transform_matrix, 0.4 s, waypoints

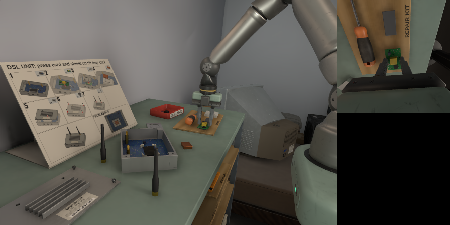R 456 -225 33, 0 0 -100, -100 -8 0, 35. Base. Camera 228 651 322, 39 -88 -28, -91 -42 4
matrix: 0.078 -0.997 -0.001 0.456 -0.997 -0.078 -0.002 -0.225 0.002 0.002 -1.000 0.033; gripper: 0.035
base: 0.000 0.000 0.000

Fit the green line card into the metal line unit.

matrix: 0.078 -0.997 0.000 0.456 -0.997 -0.078 -0.003 -0.225 0.003 0.000 -1.000 0.032; gripper: 0.000
